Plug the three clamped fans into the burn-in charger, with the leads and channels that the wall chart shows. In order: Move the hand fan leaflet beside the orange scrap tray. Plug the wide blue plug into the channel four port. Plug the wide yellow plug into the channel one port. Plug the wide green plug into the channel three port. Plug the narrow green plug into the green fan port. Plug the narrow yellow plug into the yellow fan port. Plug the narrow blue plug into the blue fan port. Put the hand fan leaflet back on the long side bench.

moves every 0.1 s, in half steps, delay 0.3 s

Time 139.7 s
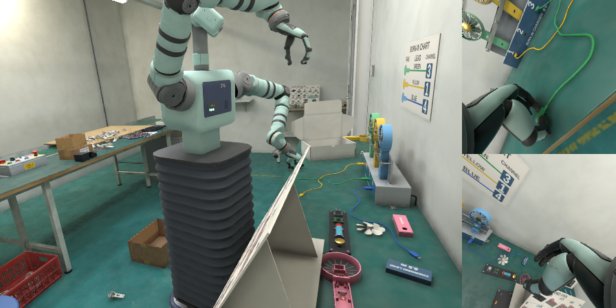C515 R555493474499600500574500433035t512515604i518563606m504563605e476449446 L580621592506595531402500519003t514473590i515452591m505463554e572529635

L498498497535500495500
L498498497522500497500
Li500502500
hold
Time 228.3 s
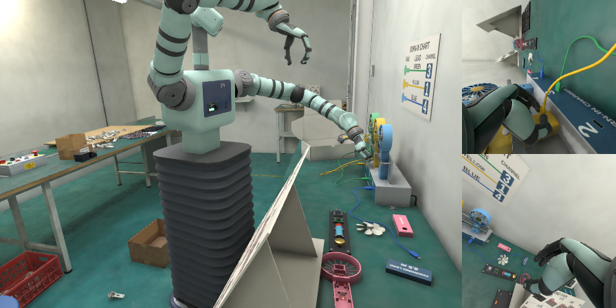C515 R555493474499600500574500433035t512515604i518563606m504563605e476449446 L645595530560577477540496592003t517472591i516452592m506462553e586527608

L507498495500496500500
L507496493499482498500
L505496494499490498500
L505496497500504500500
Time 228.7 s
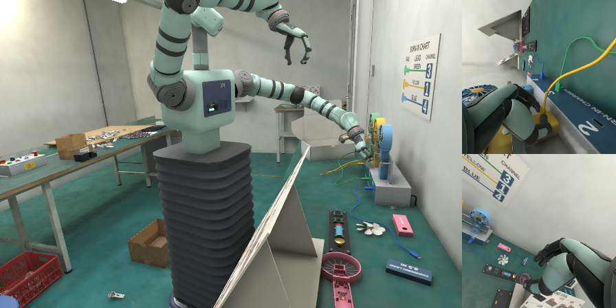C515 R555493474499600500574500433035t512515604i518563606m504563605e476449446 L645596530559577475543497590003t518472591i516452592m506462553e586529608

L506496498500508500500
hold
hold
hold
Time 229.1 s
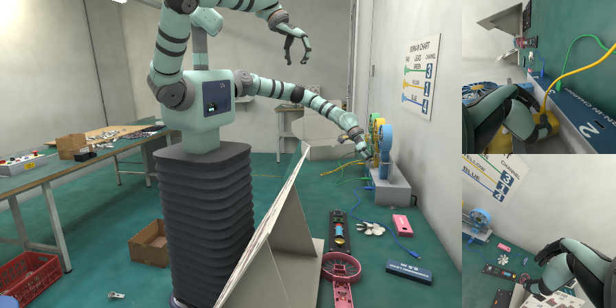C515 R555493474499600500574500433035t512515604i518563606m504563605e476449446 L645595530559577477539497592003t518472591i516452592m506462553e586528608

L508498494
L511498495
L512496497502506499500t499481489i504518486
L512496497502510499500
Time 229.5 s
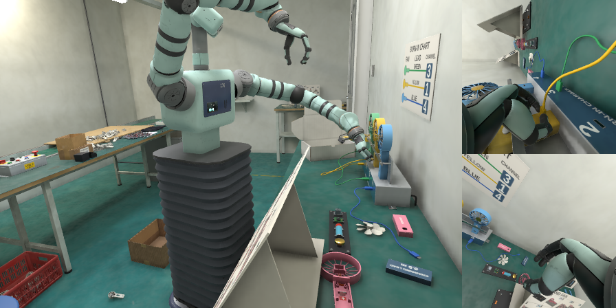C515 R555493474500600500574500433035t512515604i518563606m504563605e476449446 L646596529559577477540497592003t518472591i516452592m506462553e586528607

L511498495499496498500
L508498494500482500500
L507498495502490499500
L508498497499504498500
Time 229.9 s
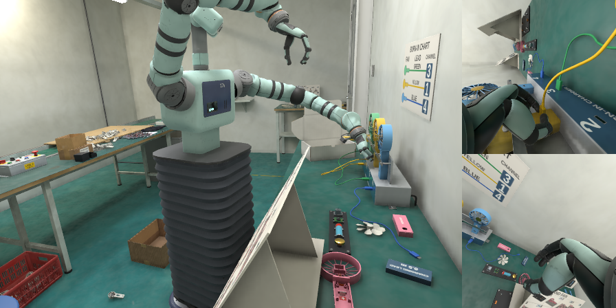C515 R555493474499600500574500433035t512515604i518563606m504563605e476449446 L647595529559577475543497590003t518472591i515452591m506462553e586529606

L508498497499506498500
hold
hold
L500498500500500500500t497481489
